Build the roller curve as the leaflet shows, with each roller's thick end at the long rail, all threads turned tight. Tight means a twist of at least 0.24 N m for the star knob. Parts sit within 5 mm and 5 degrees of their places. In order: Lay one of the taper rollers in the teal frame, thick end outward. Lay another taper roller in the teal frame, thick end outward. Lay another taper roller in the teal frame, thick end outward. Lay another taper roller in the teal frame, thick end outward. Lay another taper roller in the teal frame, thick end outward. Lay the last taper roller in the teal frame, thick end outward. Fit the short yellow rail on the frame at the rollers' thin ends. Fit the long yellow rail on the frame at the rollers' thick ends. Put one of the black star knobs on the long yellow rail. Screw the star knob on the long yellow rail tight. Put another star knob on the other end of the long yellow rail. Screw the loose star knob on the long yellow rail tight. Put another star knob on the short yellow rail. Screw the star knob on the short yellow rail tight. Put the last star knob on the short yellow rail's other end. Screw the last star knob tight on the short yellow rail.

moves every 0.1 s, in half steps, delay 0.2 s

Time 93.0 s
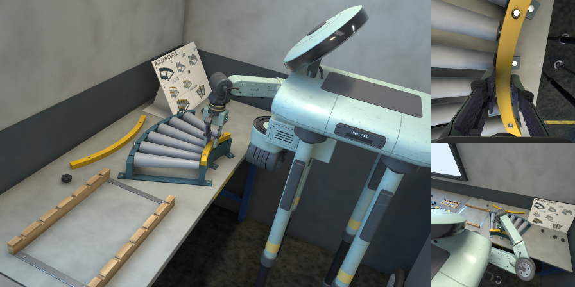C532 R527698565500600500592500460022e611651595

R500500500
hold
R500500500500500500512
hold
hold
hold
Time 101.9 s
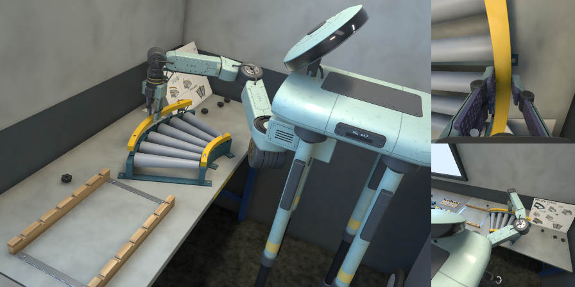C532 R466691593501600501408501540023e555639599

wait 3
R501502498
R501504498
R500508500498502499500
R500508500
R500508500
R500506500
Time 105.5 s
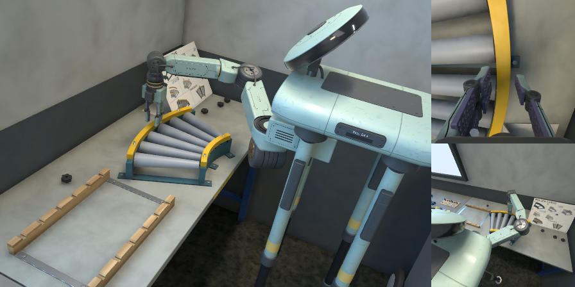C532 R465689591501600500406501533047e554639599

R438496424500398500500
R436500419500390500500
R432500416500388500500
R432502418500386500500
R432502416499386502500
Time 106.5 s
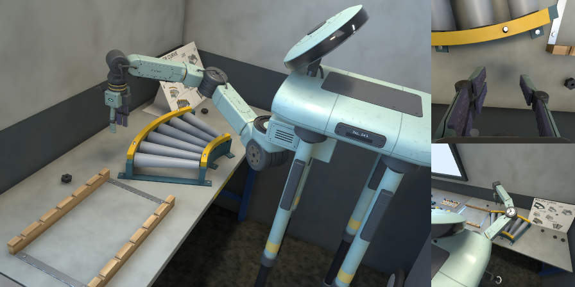C532 R434686553501600500487500401052e514645582

R432500416499384502500
R434502419499388502500
R432502418499386502500
R432508416499386502500
R436528424499392502500
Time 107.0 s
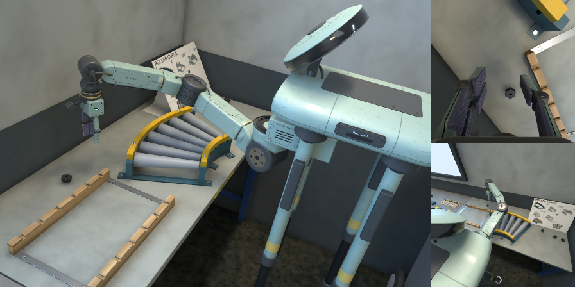C532 R417686532501600500576499436052e496648562

R442552432501404502500
R458582451501430502500
R475594472499460502500
R490580493499482502500
R496556499
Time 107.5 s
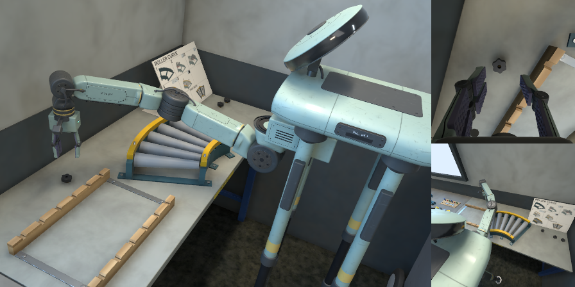C532 R403701515501600500599499511052e486655545

R499528502
hold
R500500500
hold
R500500500
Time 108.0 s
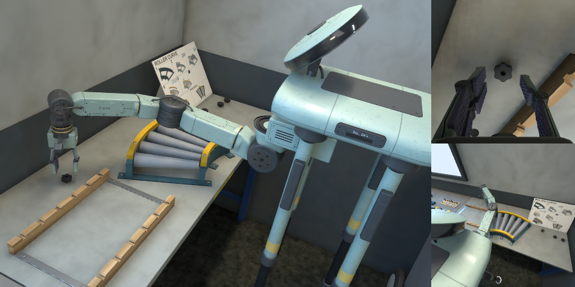C532 R402709515500600500599500514052e486659546

R500508500
R500520500
R500538500
R500548500
R500544500
R500530500
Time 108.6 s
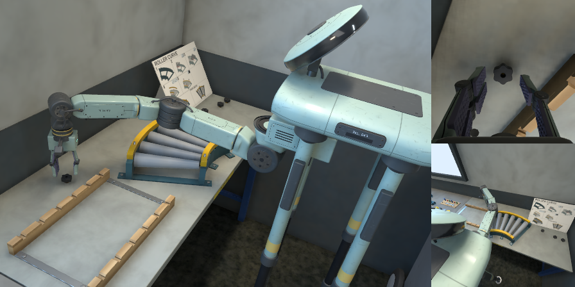C532 R402715515500600500599500514052e486662547

R500514500
hold
hold
R500500500500500500472
hold
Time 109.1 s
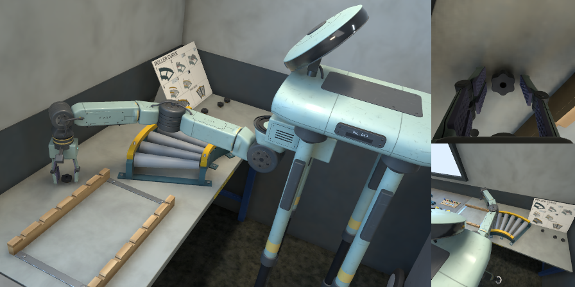C532 R402719515500600500599500514052e486664548

hold
hold
hold
hold
hold
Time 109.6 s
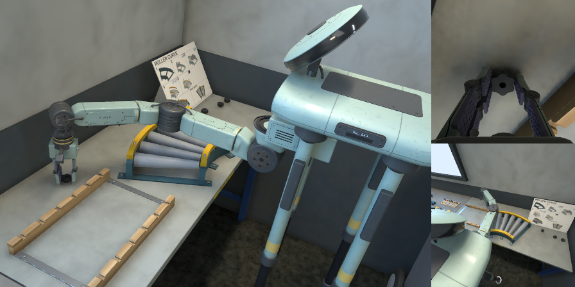C532 R402719515500600500599500514034e486664548

hold
hold
hold
R500484500
R500464500
R502430501500498500500
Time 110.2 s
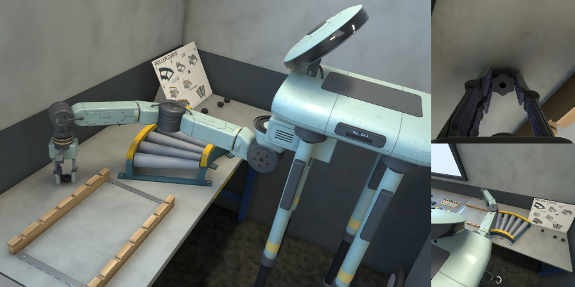C532 R402718515500600500599500514033e486664547

R507408504500492500500
R526394518500474500500
R548392535500452500500
R573404552500426500500e545464582
R590424563499410498500e564462597
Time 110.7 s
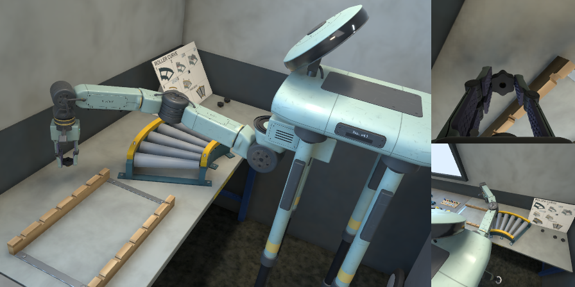C532 R407696518499600500595501531033e490653552

R601456570501400498500e574468604
R604480573501396498500e581476602
R603498571501396496500e588484594
R601502570499398496500e588494585
R603502571501396496500
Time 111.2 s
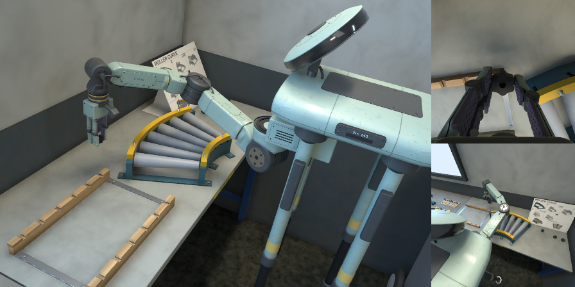C532 R434685537499600500530500595033e509646577

R596502565499404498500
R580510556501420498500
R557520539501442498500e556512537
R531530521501466498500e538494519
R512530508e519492507
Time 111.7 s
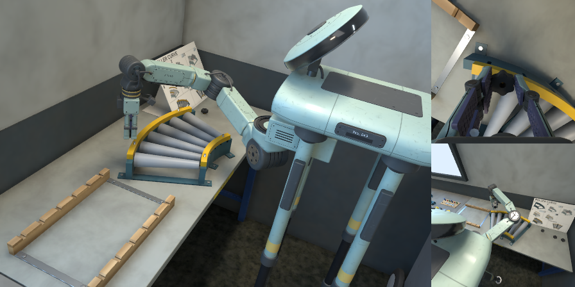C532 R453687550499600500467500594033e529649593

R502520501
hold
hold
hold
R499500502
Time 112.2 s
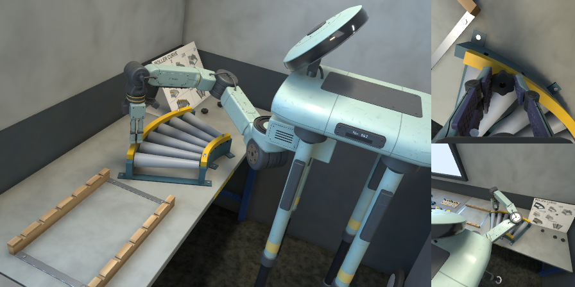C532 R454691551500600500461500592033e531649594

hold
R499500502
hold
R500504500
R500508500
R500512500
R500510500
R500508500
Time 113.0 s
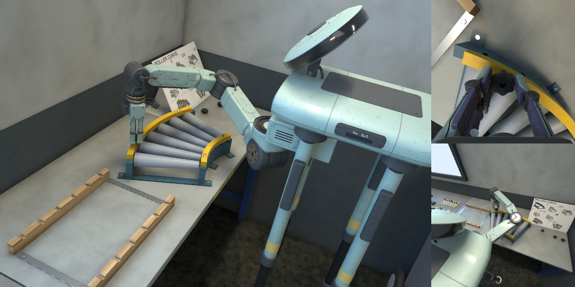C532 R454692551500600500461500592033e531649595

R500506500
hold
hold
R500502500500548500500
R500502500500598500500
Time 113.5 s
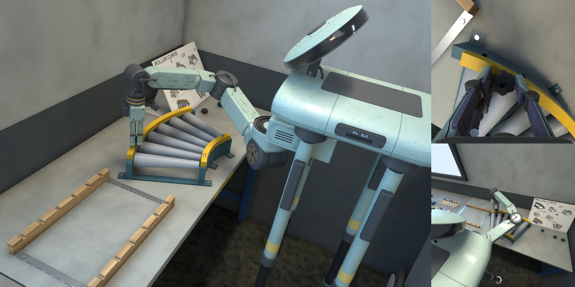C532 R454694551500600500461500592033e531650595

R500502500500626500500
R500502500500630500500
R500502500500628500500
R500502500500626500500e511460491
R498502501500626500500
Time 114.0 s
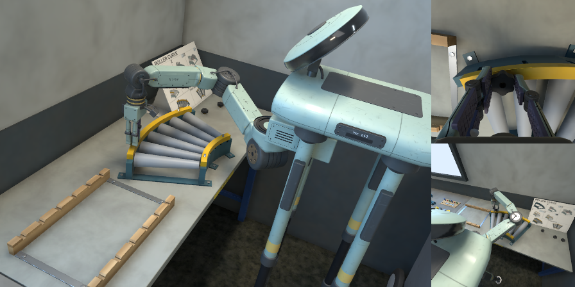C532 R455694551500600500547500588033e533643594

R498502501500628500500e502492499
R498500501500628500500
R498500501500626500500e499506502
R498500501500628500500e500502500
R498500501500628500500e499506502
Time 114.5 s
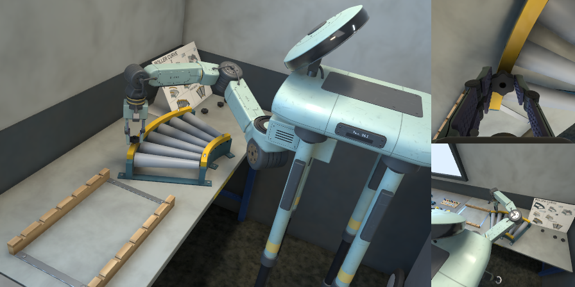C532 R455694551500600500600500497033e534639592

R498500501500630500500e498500499
R498500501500628500500e500498500
R498500501500626500500e499504502
R499500502500626500500
R499500502500628500500e499506502
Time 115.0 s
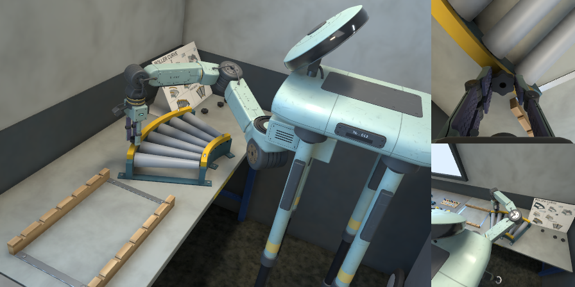C532 R455694550500600500540500409033e534639593

R499500502500628500500
R499500502500626500500e496508501
R499500502500630500500e500502500
R499500502500628500500e499506502
R499500502500626500500e498500499
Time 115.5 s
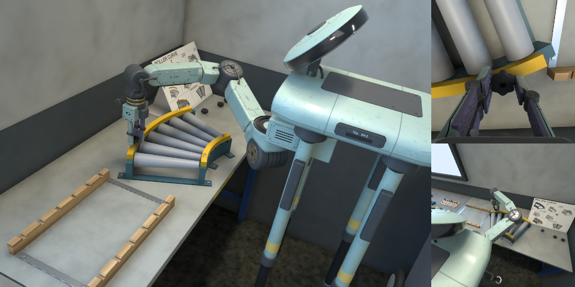C532 R454694550500600500427500432033e534639593

R499500502500628500500e500498500
R499498502500630500500e499504502
R499498502500626500500
R499498502500620500500e504480493
R499498502500580500500
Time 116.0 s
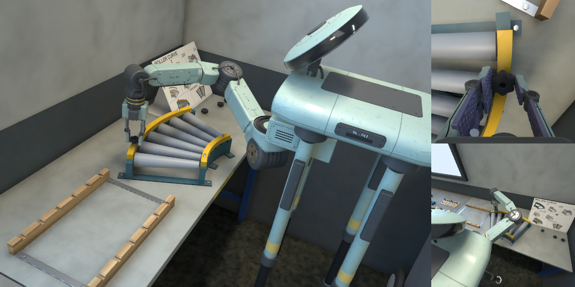C532 R454694551500600500403500524033e534639592

R499498502500534500500
hold
R500498500500500500500
hold
R500498500500500500510
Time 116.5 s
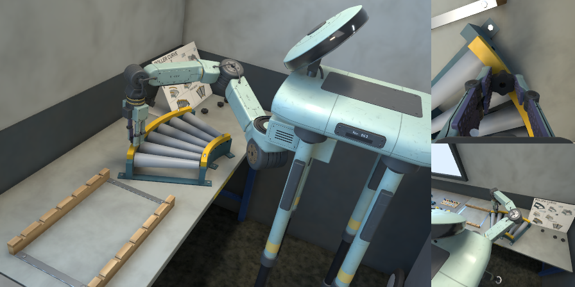C532 R454694551500600500424500565033e535637592

hold
hold
R500500500
R500502500500492500500
R500500500500452500500
R500500500500406500500
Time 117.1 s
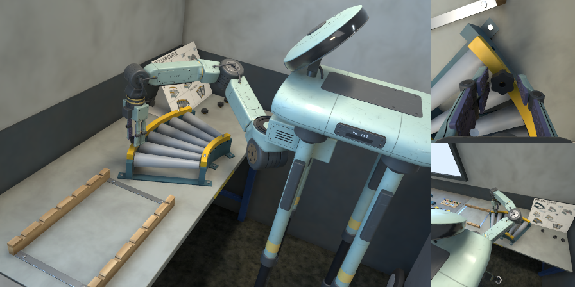C532 R454694551500600500424500565044e535636592

R500500500500382500500
R500500500500378500500
R500500500500378500500e489540509
R500500500500374500500
R500502500500374500500
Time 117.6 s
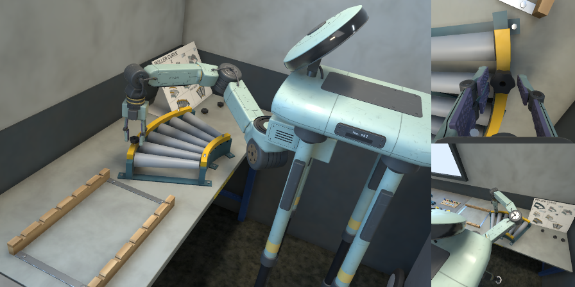C532 R454694551500600500401500485044e533644594

R500502500502374501500
R501500498500374500500e499508502
R500500500500376500500e502498501
R500500500500374500500
R500500500500378500500e502492499
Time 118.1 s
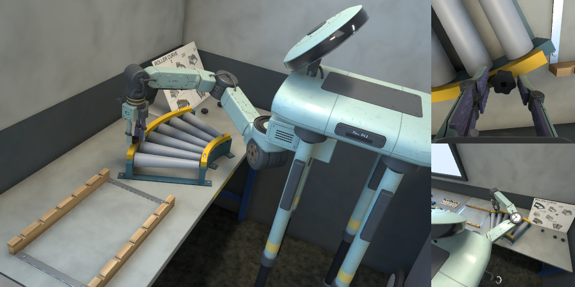C532 R454694551500600500479500402044e532649595

R500500500500376500500
R500498500500376500500
R500500500500376500500e500500500
R500502500500376500500e502490499
R500500500500376500500
